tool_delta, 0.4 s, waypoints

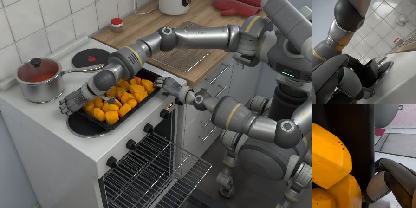R -321 873 957, -48 69 55, -65 14 -74, 33, tips 12 17 105, 18 62 105, 3 63 105, -10 63 102, -23 65 92. L 19 874 1070, -59 67 45, 54 74 -40, 36, tips 13 -15 104, 18 -63 105, 3 -64 105, -10 -64 102, -23 -66 92. Camera 1817, 0 67 75, 100 0 0

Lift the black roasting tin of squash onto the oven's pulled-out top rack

R500499500501500501488t500507500i500494500m500494500r500493500l500494500 L500500501500500500489t500495500i500506500m500507500r500507500l500507500
